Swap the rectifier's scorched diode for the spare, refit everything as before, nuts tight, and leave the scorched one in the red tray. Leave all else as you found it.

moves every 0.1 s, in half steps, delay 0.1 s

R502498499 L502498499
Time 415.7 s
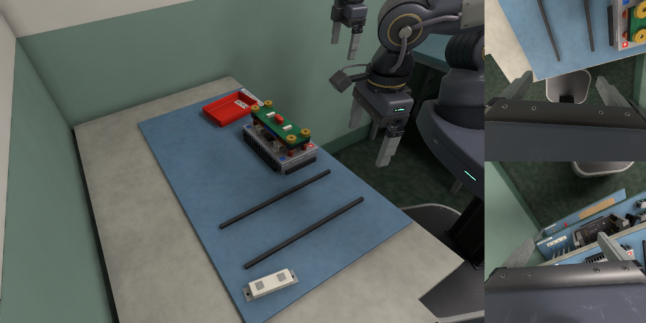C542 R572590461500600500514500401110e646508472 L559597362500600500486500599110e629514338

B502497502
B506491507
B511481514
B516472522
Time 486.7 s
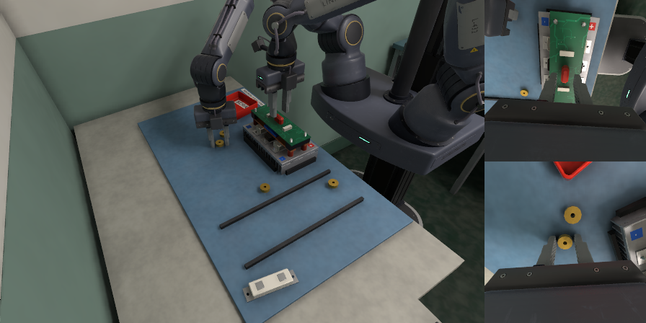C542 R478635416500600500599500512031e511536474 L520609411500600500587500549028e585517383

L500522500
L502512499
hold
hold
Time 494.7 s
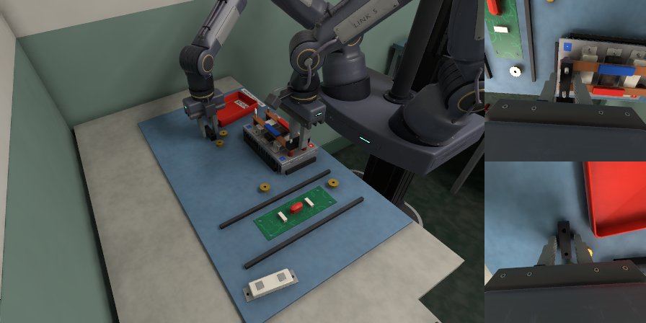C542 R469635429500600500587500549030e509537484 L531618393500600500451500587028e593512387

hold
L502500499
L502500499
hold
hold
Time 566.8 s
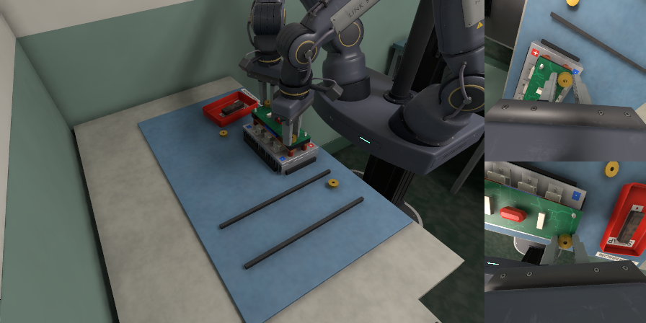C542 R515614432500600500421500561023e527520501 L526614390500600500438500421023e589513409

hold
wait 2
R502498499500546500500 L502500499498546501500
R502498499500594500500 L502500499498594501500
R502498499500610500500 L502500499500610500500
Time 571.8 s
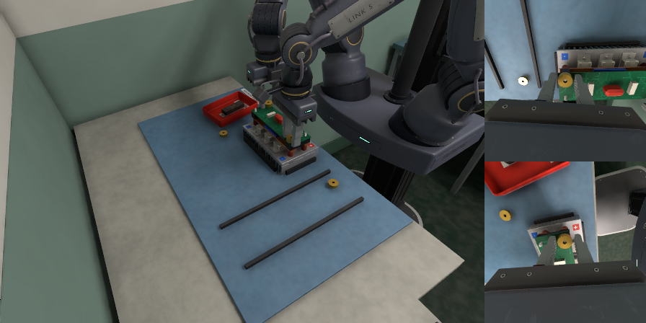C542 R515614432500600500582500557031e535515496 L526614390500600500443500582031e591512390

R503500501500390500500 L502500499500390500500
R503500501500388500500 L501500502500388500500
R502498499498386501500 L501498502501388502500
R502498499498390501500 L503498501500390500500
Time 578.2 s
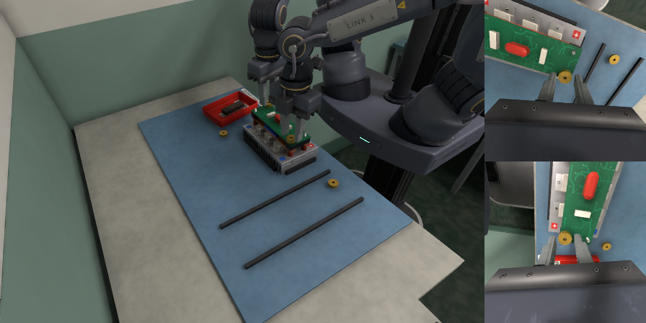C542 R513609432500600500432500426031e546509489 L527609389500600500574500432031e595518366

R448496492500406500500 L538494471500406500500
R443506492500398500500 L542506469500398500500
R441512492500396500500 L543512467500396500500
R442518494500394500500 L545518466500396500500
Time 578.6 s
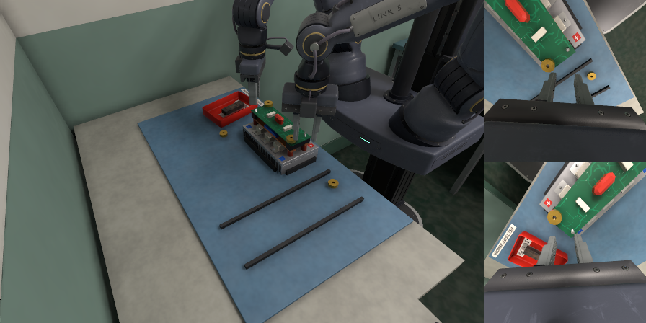C542 R502609430500600500497500400031e537512487 L535609383500600500600500497031e604513368

R444522493500396500500 L544522468500398500500
R441530492498396501500 L544530468499396498500
R443540492498396501500 L544540468499396498500
R448554494501404502500 L540552470500404500500
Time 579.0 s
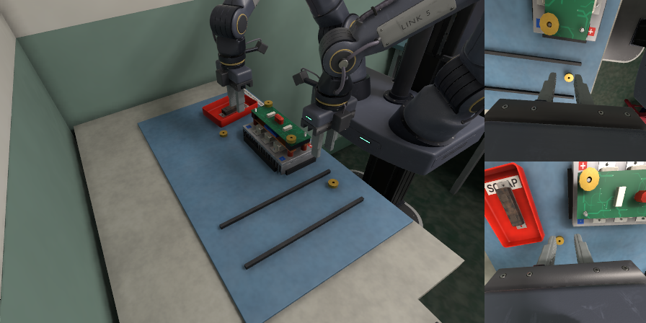C542 R489615429501600500569500427031e526520484 L544615375500600500573500569031e608511370

R457566495501420502500 L534566476500422500500
R471560496500446500500e452544492 L522560485500446500500
R487540499498474501500 L512540493500474500500
R498518501499492503500 L506518498500492500500
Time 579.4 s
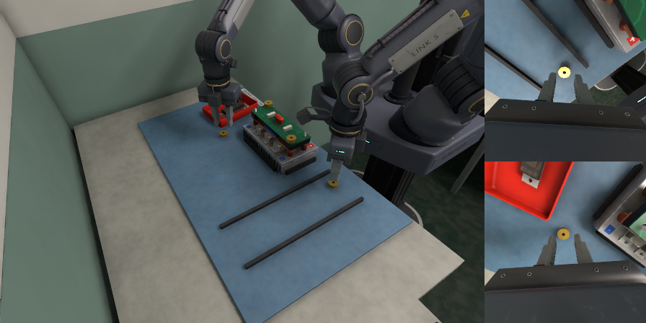C542 R480628427501600500596499471031e517528483 L550628371500600500529500596031e604513369

hold
R503500501500500500500 L501500502
hold
hold
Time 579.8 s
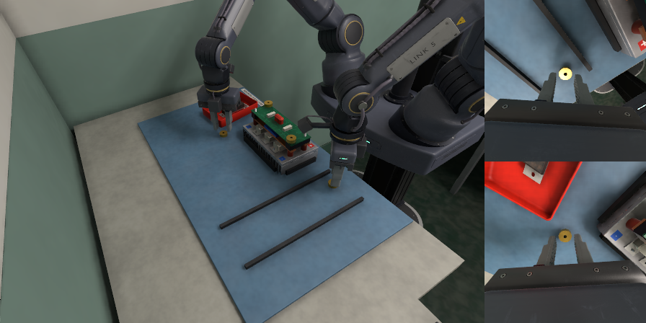C542 R480630427500600500596500472031e516528483 L550630371500600500527500596031e603513369

hold
R502508499 L500508500
R502516499 L500518500
R503520501 L500522500
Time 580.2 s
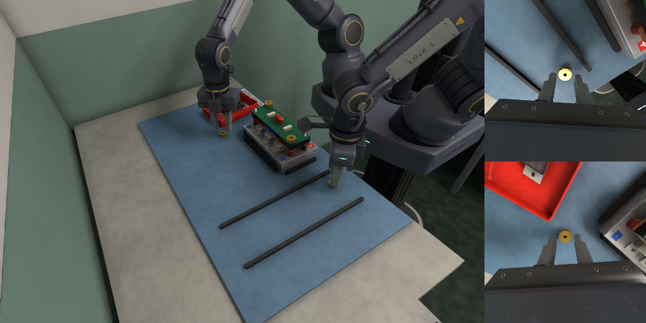C542 R480631427500600500596500472031e516529482 L550631371500600500528500596031e601514369

R503520501 L503520501
R503514501 L503514501
R501508502 L502506499
L502502499
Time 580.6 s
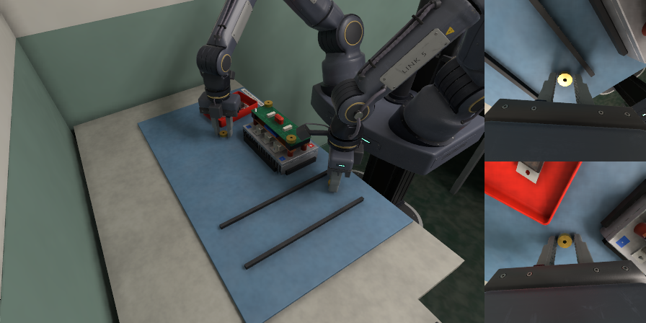C542 R480635427500600500596500472031e514531481 L550635371500600500528500596031e598515369

hold
R502498499
R502498499500500500469 L503498501500500500469
hold
L501500502
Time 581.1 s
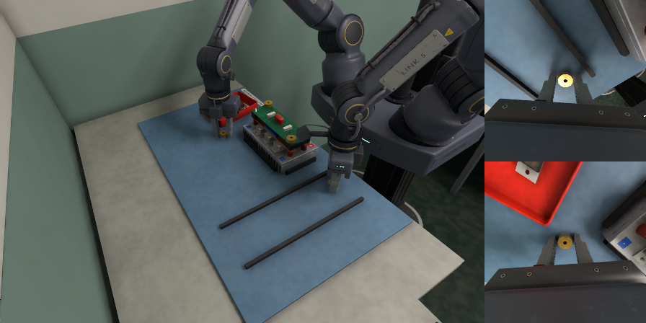C542 R480635427500600500596500472031e514531481 L550635371500600500528500596031e598515369

hold
hold
hold
hold
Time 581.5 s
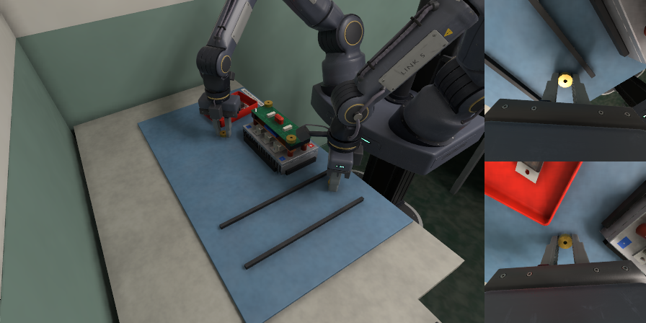C542 R480635427500600500596500472022e514531481 L550635371500600500528500596022e598515369

hold
R503490501 L502490499
R503476501500494500500 L501476502500494500500
R513454499500468500500 L495454510500468500500
R522438500500440500500 L490438519498438501500
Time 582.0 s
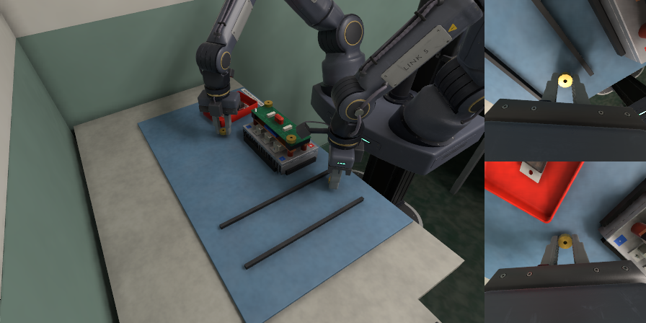C542 R481630427500600500599500483022e516528483 L549630371500600500517500599022e602513370

R528438500500418500500 L487440526500418500500
R532448501500404500500 L482448532500404500500
R532460501500400500500 L482460532500400500500e502486544
R532462501500398500500 L482464532500398500500
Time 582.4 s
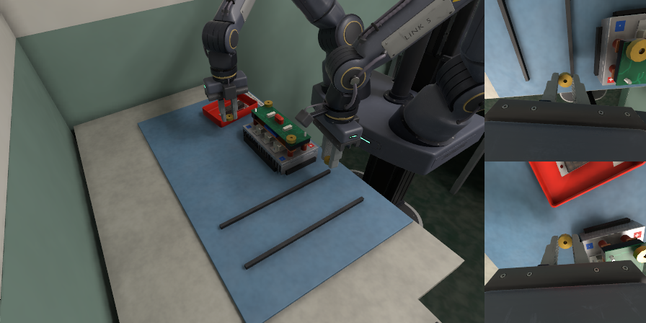C542 R487619427500600500587500549022e520525489 L546619378500600500450500587022e605509379

R534464500500398500500 L482466532500398500500
R534470500500400500500 L484470532500400500500
R534472500500398500500 L482472532501398502500
R534474500500398500500 L482474532501398502500
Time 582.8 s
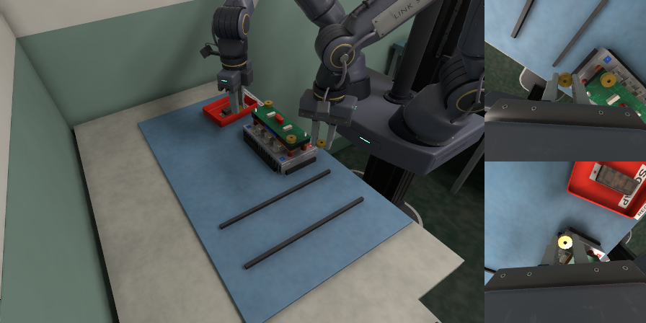C542 R495612427500600500527500596022e522523495 L541612385500600500404500527022e605507388

R534478500500400500500 L484478532500400500500
R534480500502400499500e494508517 L484480532500400500500
R534484500502400499500 L482484532500400500500
R532490499500404500500 L483490530500404500500
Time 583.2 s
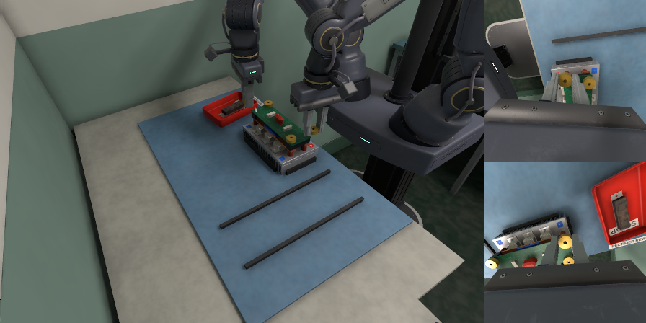C542 R502607427500600500452499588022e522524498 L537608392500600500412500453022e603507397

R523500500499426498500 L488500524501426502500
R517508500499450498500 L495510515501450502500
R511508500500474500500 L498508507500474500500
hold
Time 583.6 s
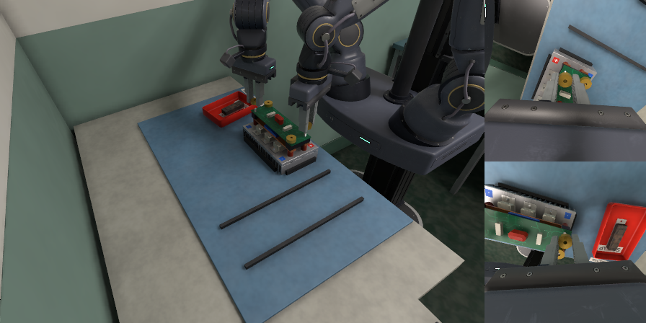C542 R505609427500600500421500562022e520526500 L535609396500600500438500421022e601507403

hold
R502498499
R500500500 L502500499
R500508500 L502508499
R502514499 L502516499
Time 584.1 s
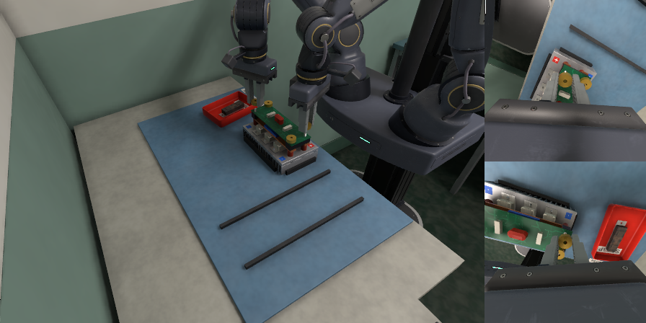C542 R505609427500600500421500562022e520526499 L535610396500600500438500421022e600507403

R502516499 L502516499
R502512499 L503512501
R502508499 L503510501
R502506499 L502508499
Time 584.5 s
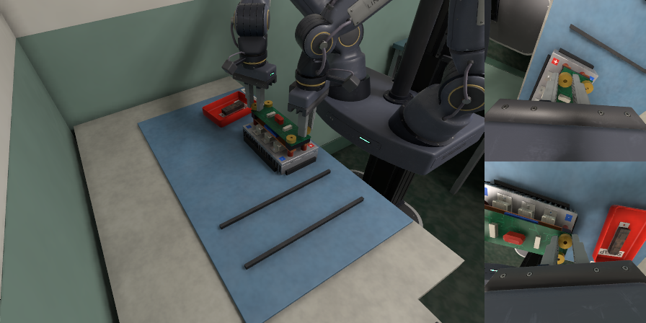C542 R505613427500600500421500562022e519527499 L535613396500600500438500421022e598508403

R503504501
hold
hold
R502500499500546500500 L502502499500546500500
R502500499500594500500 L502502499500594500500
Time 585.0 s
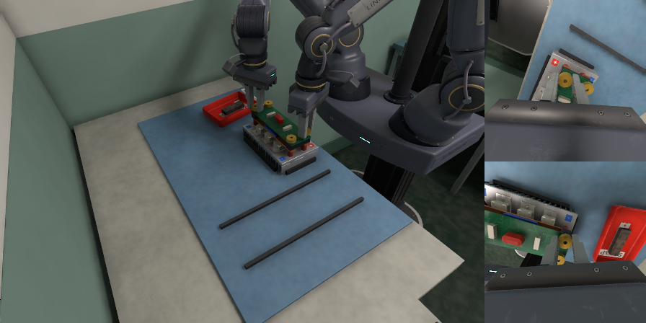C542 R505613427500600500424500565022e519526498 L535613396500600500435500424022e598508402

R502500499500612500500 L502502499500612500500
R502500499500612500500 L502502499500612500500
R502500499501612502500 L502502499500612500500
R502500499501608502500 L502502499500610500500
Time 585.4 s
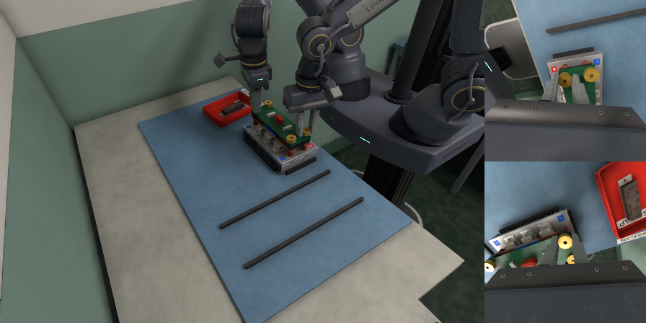C542 R505613427500600500498500600022e524522495 L535613396500600500400500496022e598508394

R502500499500610500500 L502502499500612500500
R502500499500612500500e513488489 L502502499500614500500
R502500499501612502500 L500502500500614500500
R502500499501612502500 L500502500500614500500
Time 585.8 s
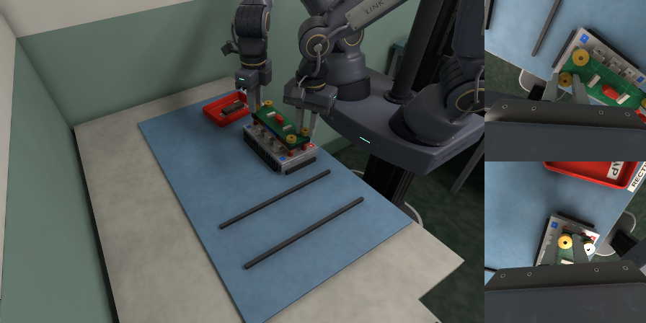C542 R505613427500600500572500569022e528519493 L535613396500600500430500572022e598509386

R502500499500614500500 L500502500500616500500
R502500499500610500500 L500502500500612500500
R502500499500612500500 L501502502500614500500
R502500499500610500500 L501502502500612500500
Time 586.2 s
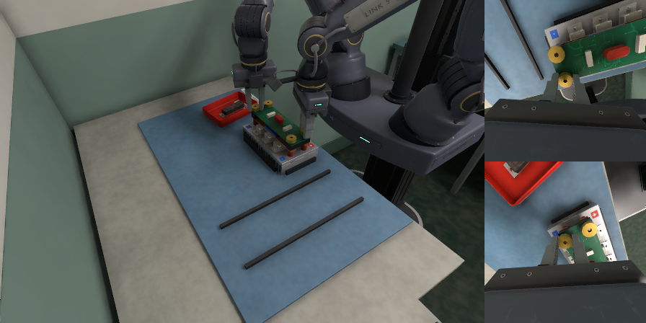C542 R505613427500600500600500492022e532516490 L535613396500600500508500600022e598511380

R502500499500612500500 L501502502500614500500
R502500499500610500500 L501502502500612500500
R502500499500610500500 L501502502500612500500
R502500499500612500500e510496488 L503502501500614500500
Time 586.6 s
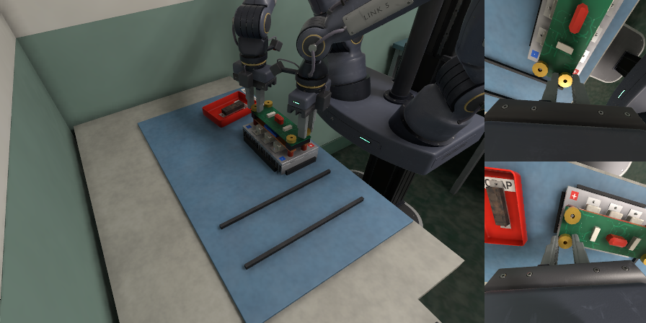C542 R505613427500600500559500419022e535513487 L535613396500600500580500559022e598513373

R502500499500610500500 L503502501500612500500
R502500499500610500500 L503502501500612500500
R502500499500610500500 L503502501500610500500
R502500499500610500500 L503502501500610500500
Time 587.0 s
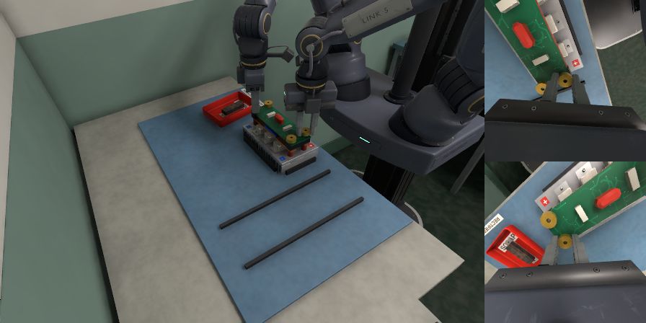C542 R505613427500600500479500402022e538512484 L535613396500600500598500480022e597516368

R502500499500610500500 L503502501500614500500
R502500499500610500500 L503502501500612500500
R502500499500612500500 L503502501500612500500
R502500499500606500510 L503502501500608500510
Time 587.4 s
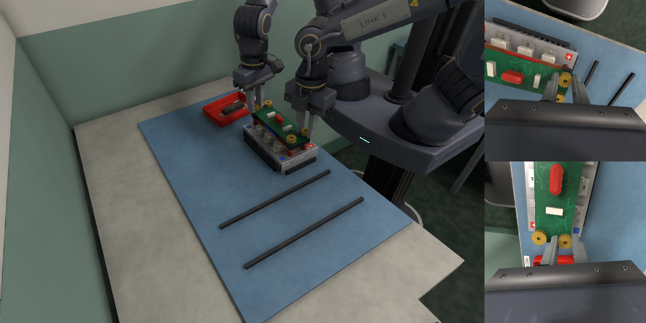C542 R505613427500600500413500451022e542511480 L535613396500600500550500413022e596519362

R502500499500564500509 L503502501500568500509
R502500499500514500500 L503502501500516500500
R502500499500456500500 L503500501500456500500
R501498502500410500500 L502496499500410500500
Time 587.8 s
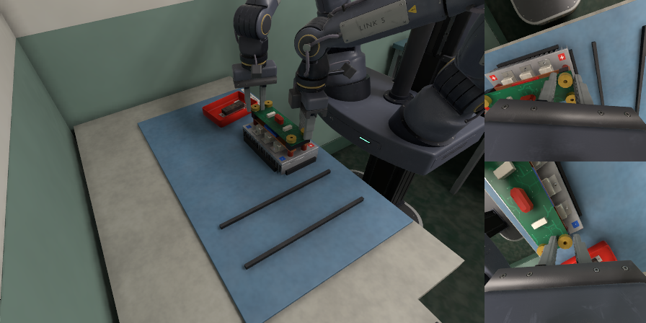C542 R505613426500600500402500482031e543510479 L535614396500600500518500402032e596520361

R503498503500390500500 L500496500500390500500
R503498501500386500500e477508519 L500498500500388500500
R500498500500388500500 L503498501500390500500
R501500502500390500500 L503498501500390500500
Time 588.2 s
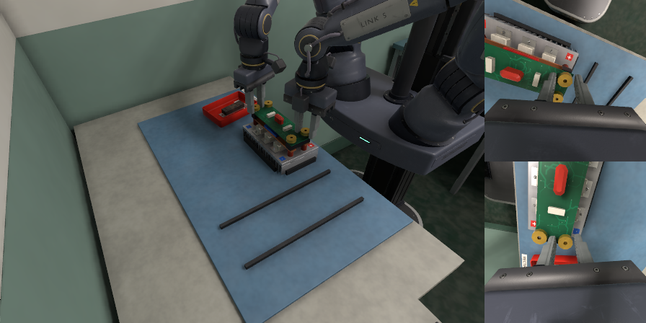C542 R505613427500600500445500416031e539512483 L535613395500600500584500445031e597516366

R503500501500388500500 L503498501500388500500
R503498501500388500500 L503498501498388501500
R502498499500390500500 L503500501500390500500
R502500499500388500500 L500500500500388500500
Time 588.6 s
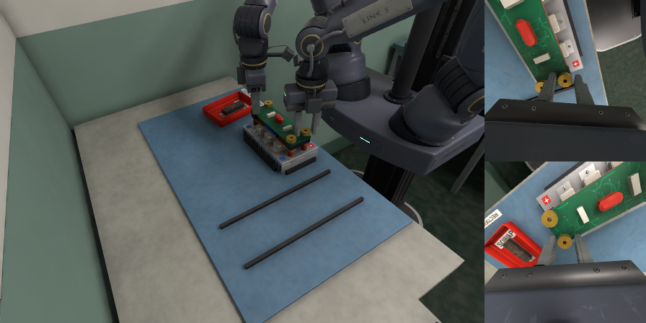C542 R505613427500600500527500404031e535513486 L535613396500600500596500527031e598513372

R501500502500388500500 L500500500500388500500
R503500501500388500500 L503498501500388500500
R503498501500390500500 L503498501500390500500
R502498499500388500500 L502498499500388500500
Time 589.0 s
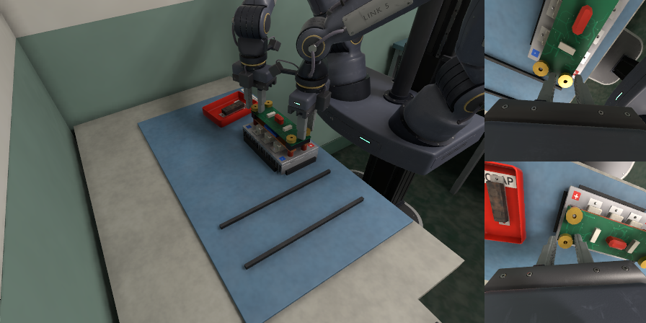C542 R505613427500600500590500456031e532515489 L535613396500600500544500590031e598511378

R502498499500390500500 L502500499500390500500
R503500501500390500500e480514514 L502500499500390500500
R503500501500388500500 L503498501500388500500
R501500502500390500500 L501498502500390500500e499492537
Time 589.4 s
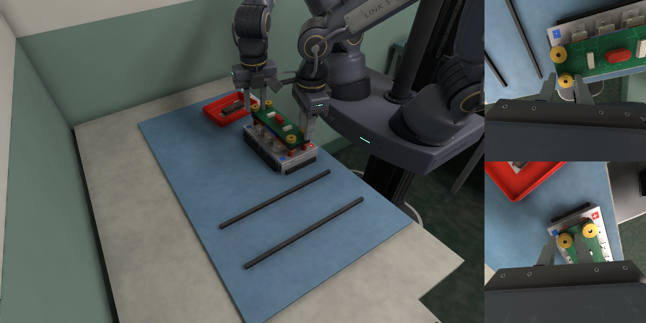C542 R505613427500600500592500539031e528518492 L535613395500600500461500592031e599510384

R502498499500390500500 L503500501500390500500
R502498499498388501500 L503500501500388500500
R502498499498388501500 L502498499500388500500
R503500501500390500500 L502498499500390500500
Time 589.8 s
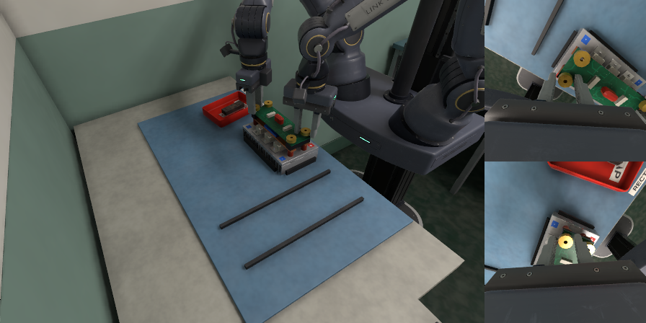C542 R505613427500600500533500594031e525521495 L535613396500600500405500532031e598508392

R503500501500388500500e475522514 L502498499500388500500
R500498500500388500500 L503500501500388500500
R503498501500390500500 L501500502500390500500
R502498499500400500469 L502500499500400500469
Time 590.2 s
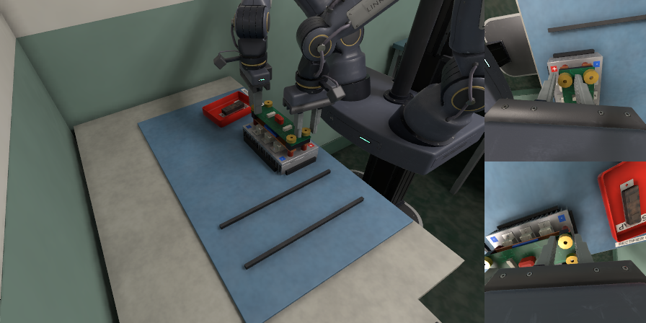C542 R505613427500600500451500587031e520525498 L535613396500600500413500451031e598508400

R503500501500436500500 L502498499498438501500
R502500499500476500500 L502498499498478501500
L503498501500494500500
R502498499
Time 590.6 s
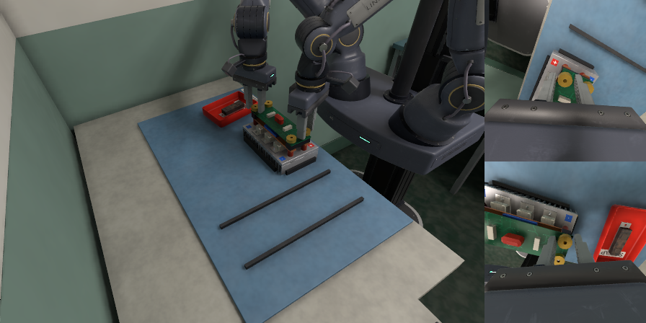C542 R505613427500600500421500562024e518527498 L535613396500600500438500421023e598508403

L502500499
hold
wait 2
R502498499501546502500 L502500499500548500500
R502498499501594502500 L502500499500594500500
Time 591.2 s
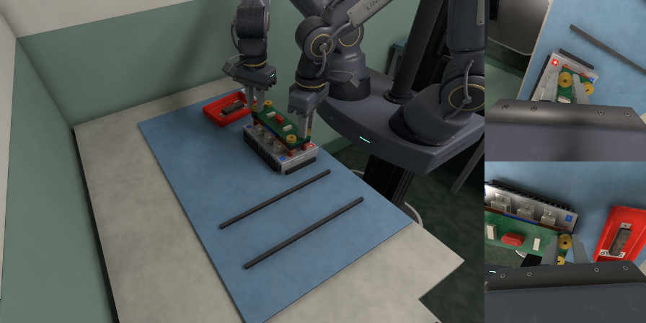C542 R505613427500600500424500565022e519526498 L535613396500600500435500424022e598508402

R502498499501610502500 L502500499500610500500
R502498499501612502500 L502500499500612500500
R502498499501612502500 L502500499500612500500
R502498499501612502500e515488490 L502500499500612500500
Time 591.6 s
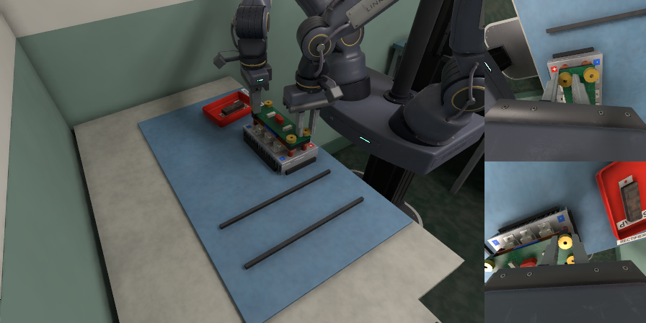C542 R505613427500600500497500600022e524522495 L535613396500600500400500497022e599508393

R502498499501610502500 L502500499500610500500
R502498499500610500500 L502500499500610500500
R502498499500612500500 L502500499500612500500
R502498499501610502500 L502500499500610500500
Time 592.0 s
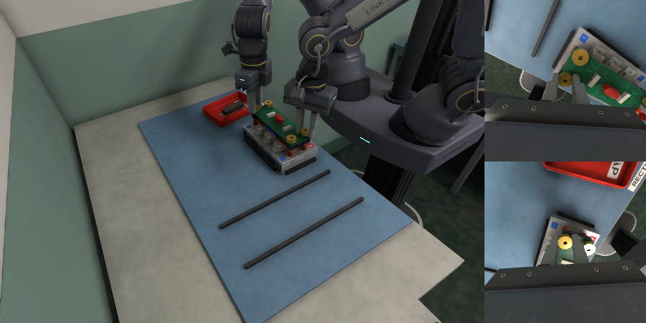C542 R505613427500600500573500568022e528519493 L535613396500600500432500573022e599509386

R502498499501610502500 L502500499500610500500
R502498499500612500500 L502500499500612500500
R502498499500612500500 L502500499500612500500
R502498499500612500500 L500500500498610501500
